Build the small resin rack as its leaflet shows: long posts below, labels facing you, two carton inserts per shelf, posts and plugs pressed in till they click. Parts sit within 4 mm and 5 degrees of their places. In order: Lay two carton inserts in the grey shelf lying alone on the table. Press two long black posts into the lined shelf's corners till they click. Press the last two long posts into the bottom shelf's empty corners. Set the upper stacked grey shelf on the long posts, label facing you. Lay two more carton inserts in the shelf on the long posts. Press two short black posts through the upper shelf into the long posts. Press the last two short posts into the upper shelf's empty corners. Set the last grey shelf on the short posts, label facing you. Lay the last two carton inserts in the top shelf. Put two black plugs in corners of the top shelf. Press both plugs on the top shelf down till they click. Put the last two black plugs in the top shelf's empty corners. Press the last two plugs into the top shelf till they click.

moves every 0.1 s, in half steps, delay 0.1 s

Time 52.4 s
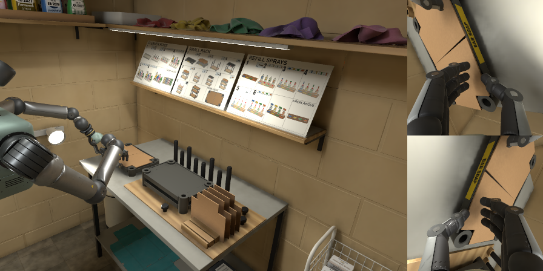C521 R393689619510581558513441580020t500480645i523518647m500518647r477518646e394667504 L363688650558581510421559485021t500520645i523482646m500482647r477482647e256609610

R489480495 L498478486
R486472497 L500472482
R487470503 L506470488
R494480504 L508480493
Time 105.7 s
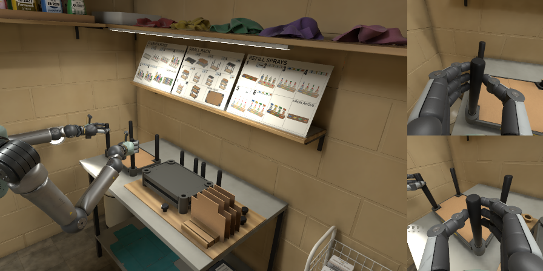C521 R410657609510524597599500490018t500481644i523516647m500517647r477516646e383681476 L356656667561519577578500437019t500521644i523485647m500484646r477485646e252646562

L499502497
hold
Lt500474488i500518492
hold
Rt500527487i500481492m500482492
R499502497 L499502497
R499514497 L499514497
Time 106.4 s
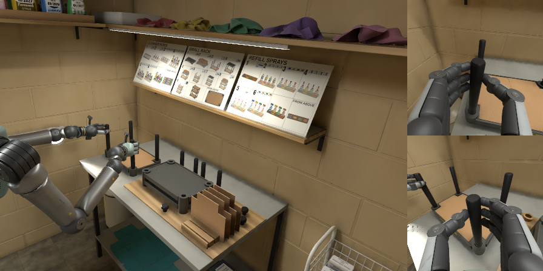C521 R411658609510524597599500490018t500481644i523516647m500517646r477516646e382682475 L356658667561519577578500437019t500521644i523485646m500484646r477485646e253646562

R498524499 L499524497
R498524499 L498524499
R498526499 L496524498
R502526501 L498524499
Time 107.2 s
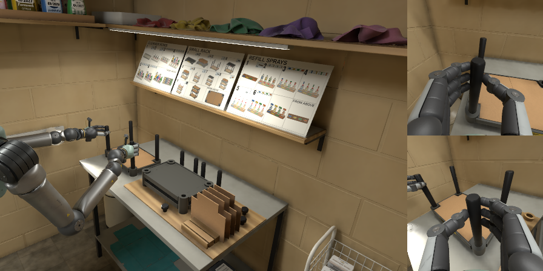C521 R410661609510522597599500490018t500481644i523516647m500517646r477516646e381682474 L356660667562517577578499437019t500521644i523485646m500484646r477485646e254648561

R500514500 L501514498
R500498500 L501498498
R501490498 L501490498
L501490498
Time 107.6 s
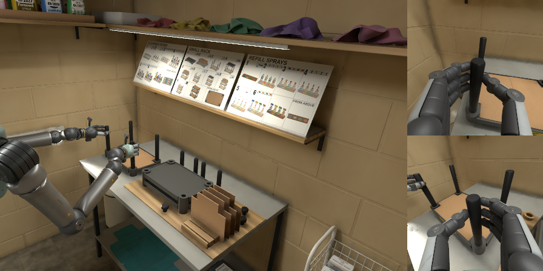C521 R410661609510524597599500490018t500481644i523516647m500517646r477516646e381682475 L356660667561519577578500438019t500521644i523485646m500484646r477485646e254648561

hold
hold
hold
hold
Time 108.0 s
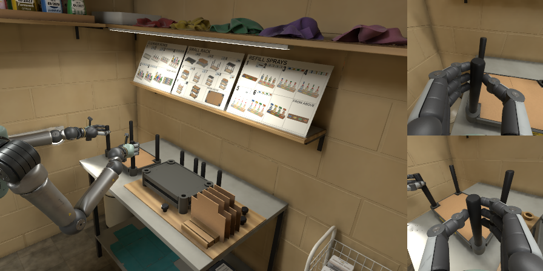C521 R411660609510524597599500490018t500481644i523516647m500517646r477516646e382682475 L356659667561519577578500437019t500521644i523485646m500485646r477485646e253647561

hold
L499496497
R498500499 L499500497
R498506499 L499504497
L499504497
hold
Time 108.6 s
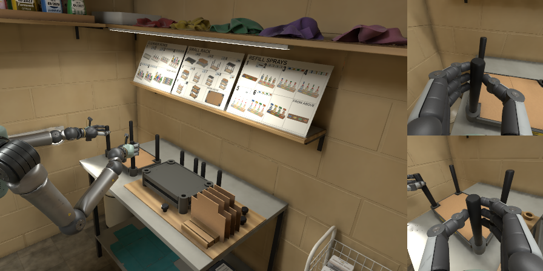C521 R411661609510524597599500490018t500481644i523516647m500517646r477516646e381682475 L356660667561519577578500438019t500521644i523485646m500485646r477485646e253648561

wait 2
Rt500523490i500486495m500488496r500488496 Lt500480492i500514494m500512495r500511495
Rt500508498i500495499m500496499r500496499 Lt500493498i500505499m500504499r500504499
Rt500499500i500501500m500501500r500501500 L499500497t500501500i500499500m500499500r500499500
hold
Rt500499500 Lt500501500m500499500r500499500
R498500499i500500499m500501500r500501500 Li500500499
Rt500497500i500503500m500503500r500503500 Lt500503500i500498500m500498500r500497500
Rt500493500i500509500m500507500r500508500 Lt500508500i500491500m500491500r500491500
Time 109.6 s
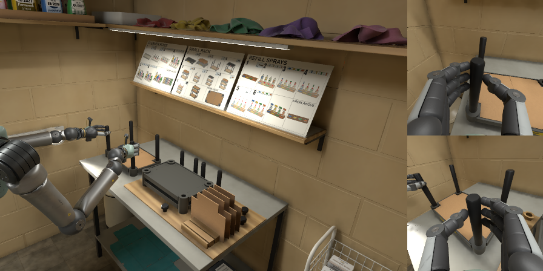C521 R411661609510524597599500490023t500479645i523518647m500519647r477518647e381682475 L356660667561519577578500437023t500523644i523483647m500482647r477483646e253648561

Rt500489499i500513499m500509499r500511499 Lt500510501i500487500m500488500r500488500
R499496497500500500500t500493500i500508499m500507500r500508500 Lt500507500i500490500m500491500r500491500
Rr500504500 Lt500503500i500496500m500496500
Rm500501500 Lt500499500r500499500
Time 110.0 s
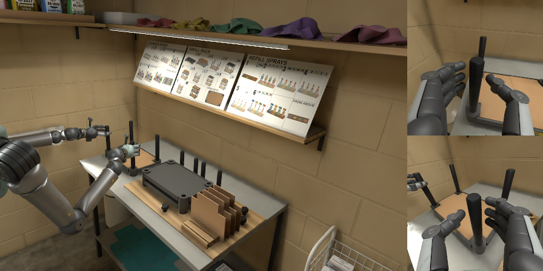C521 R410661609510524597599500490038t500471645i523528647m500527646r477527646e381682475 L356660667561519577578500437041t500531645i523472647m500472647r477473646e253648561

R500498496i500499500 L496496496
R498494481 L486494484e482502500
R495488462 L476492468e462510496
R492484445 L465488453e446516491
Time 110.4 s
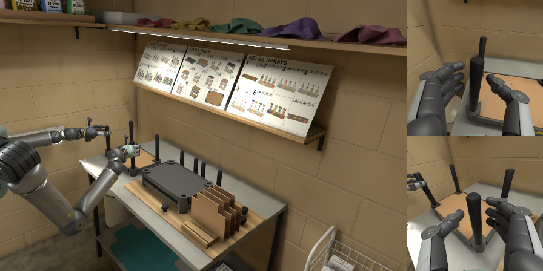C521 R411661607510524597599500490040t500470645i523528646m500528647r477528646e381682473 L355660666561519577578500438041t500530645i523472647m500472647r477472646e251648561

R489482441498496495500 L458486445504502506500e434514489
R479484467492490476500 L457484452513512522500e429492498
R468488497488484458500 L462484461524522541500
R463490515487480451500 L464484469528524550500
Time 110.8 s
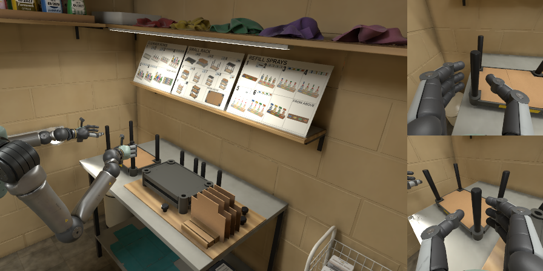C521 R407658597509526596599492493040t500470645i523528646m500528647r477528646e383684467 L347657655562520576575509435040t500530645i523472647m500472647r477472646e236650559

R464492522486478448500 L468484470528526550500
R464492522486478448500 L471482469528526550500
R462490521485480450500e546470532 L471482469528526550500e459446515
R462490521485480450500 L469482469529526553500e463442515
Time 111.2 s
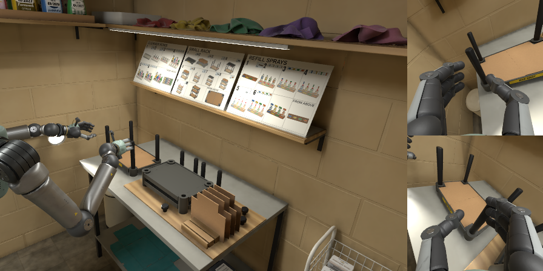C521 R400656602505534594589456511040t500470645i523528646m500528647r477528646e392679471 L340654649567528569552549430040t500530645i523472647m500472647r477472646e224641562

R464492522487478451500 L470484471528524552500e468446511
R462494521488478449500 L471486469528526550500
R462496521487478451500 L472488470528526548500
R461502523485478450500 L471494469529528548500
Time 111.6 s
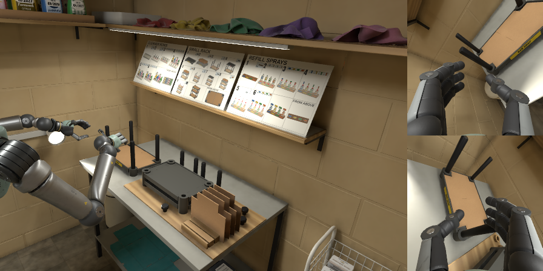C521 R391655607505542591563428529040t500470645i523528646m500528647r477528646e401672478 L333651642566539564514577438040t500530645i523472647m500472647r477472646e216629564

R461506523485476450500 L471500469529530548500
R462514521487474451500 L471506469528532548500
R462522521486472453500 L471512468528534546500
R464530522485470454500 L471520468528536543500
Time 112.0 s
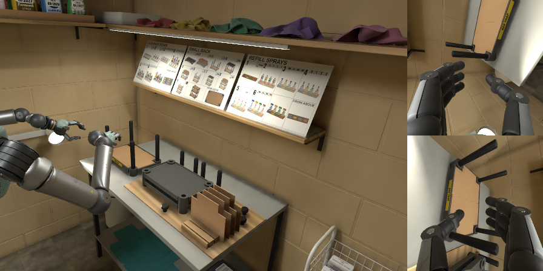C521 R383657612506549587525415546040t500470645i523528646m500528647r477528646e405664487 L327652635564549559471587459040t500530645i523472647m500472647r477472646e210622564

R461536523487468455500 L471528468526540542500e480476495
R462542521487470455500 L472534470525540539500e480476495
R465546520487468455500 L472538470527542540500e485486495
R464548522486466457500 L471540469527542540500e489492495
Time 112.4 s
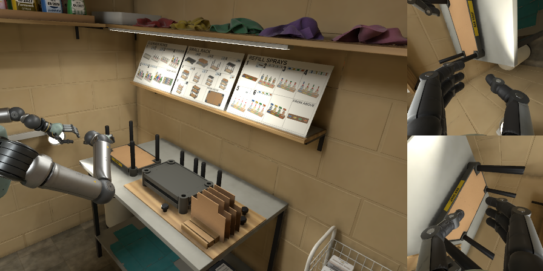C521 R375666618506556582483419557040t500470645i523528646m500528647r477528646e407657495 L321658629563557552438578491040t500530645i523472647m500472647r477472646e205617562

R462548521486468457500 L471540468525542539500e491492495
R462546521486468457500 L473540469525542539500e495492497
R463548520486468457500 L472540470525542539500e494490499
R464548522486468457500 L473542469525542539500
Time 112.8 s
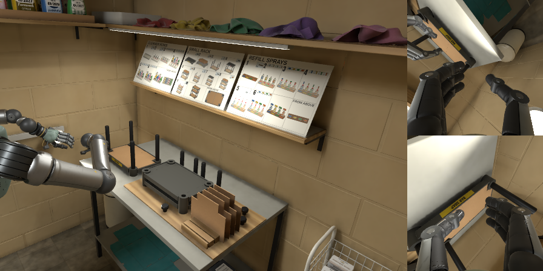C521 R367677623506564577444438555040t500470645i523528646m500528647r477528646e405651503 L314668622560566545420553528040t500530645i523472647m500472647r477472646e202615560

R464548522486468457500 L473540469525542539500
R470536516488472465500 L478532473521534533500
R477530511489478472500 L484524478517528524500
R488516505495488484500 L491512487509516513500
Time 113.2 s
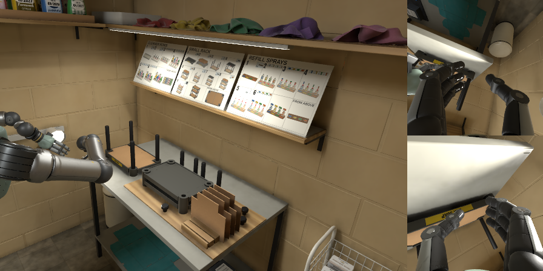C521 R359688628509569572417465544040t500470645i523528646m500528647r477528646e400645512 L308677616553574541423523559040t500530645i523472647m500472647r477472646e200613560

L498502495
hold
R502498496
L501498498
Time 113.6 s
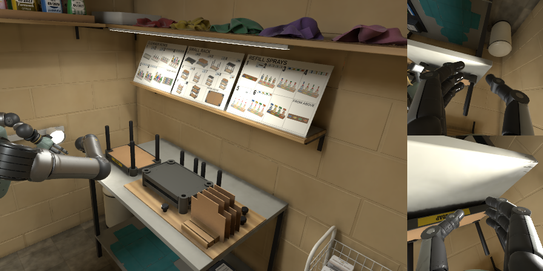C521 R358690629510570571413472540040t500470645i523528646m500528647r477528646e398643514 L307679615552575540426516565040t500530645i523472647m500472647r477472646e200613560

hold
R502498496
L504498497
hold
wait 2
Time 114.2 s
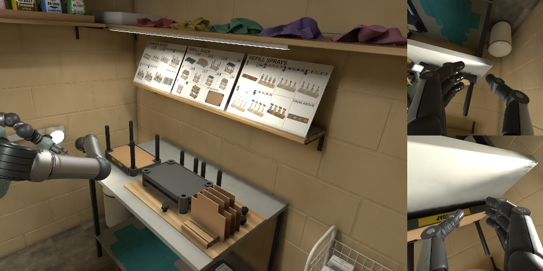C521 R358690629510570571413472540040t500470645i523528646m500528647r477528646e398643514 L307679615552575540426516565040t500530645i523472647m500472647r477472646e200613560

R501496498e498490504 L501496498
R501488498e498484504 L501488498e505488503
R502478496e496476503 L502478496e505478503
R502468496e497468501 L502468496e505470503
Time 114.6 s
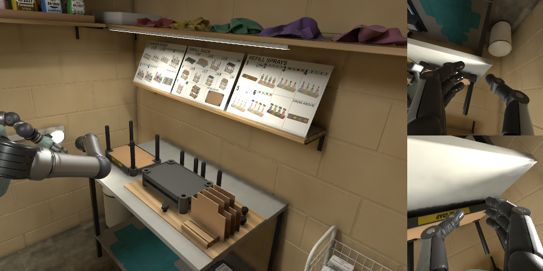C521 R358689629510570571413472540040t500470645i523528646m500528647r477528646e398642514 L307677615552575540426516565040t500530645i523472647m500472647r477472646e200612560

R502456496e496458503 L502456496e505460503
R502450496e496456503 L499450497e505456503
R501444498e496454504 L499444497e505454503
R501448498e496454504 L501446498e505456503
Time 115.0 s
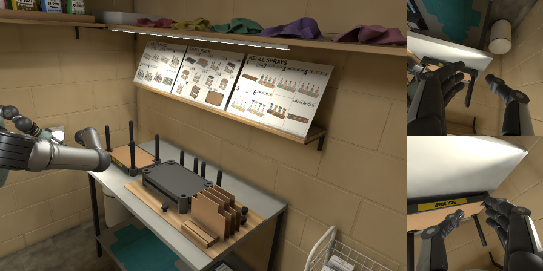C521 R358679629510570571413472540040t500470645i523528646m500528647r477528646e398634514 L307668615552576540426516565040t500530645i523472647m500472647r477472646e200603560

R501454498e496456503 L501454498e505458503
R502456496e496456503 L501458498e505458503
R502456496e496456503 L502456496e505458503
R502456496e496456503 L502456496e505460503
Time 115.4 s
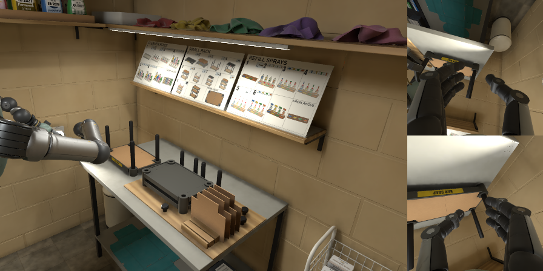C521 R358669629510570571413472540040t500470645i523528646m500528647r477528646e398624514 L307658615552576540426516565040t500530645i523472647m500472647r477472646e200593560

R501454498e496454503 L502454496502500501500e505458503
R501452498e496454503 L501452498e505456503
R500452496e496454503 L501452498e505456503
R500456496e496456503 L502458496e505460503
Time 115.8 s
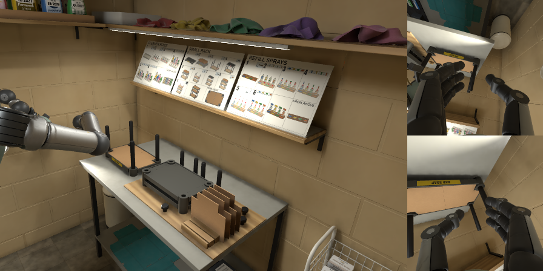C521 R358659629510570571413472540040t500470645i523528646m500528647r477528646e398614514 L307647615551575541426515565040t500530645i523472647m500472647r477472646e200584560

R502456496e498456504 L502456496e505460503
R501458498e496458503 L502456496e505460503
R501458498e496458503 L499458497e505460503
R502458496e496458503 L499460497e505462503
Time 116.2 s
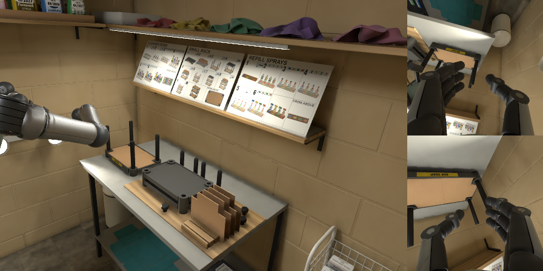C521 R358650629510570571413472540040t500470645i523528646m500528647r477528646e398605514 L307638615551575541426515565040t500530645i523472647m500472647r477472646e200574560

R502458496e496458503 L502458496e505462503
R502458496e496456503 L502458496e505460503
R502468496e496458503 L502466496e505464503
R502478496e496470503 L501478498e505474503
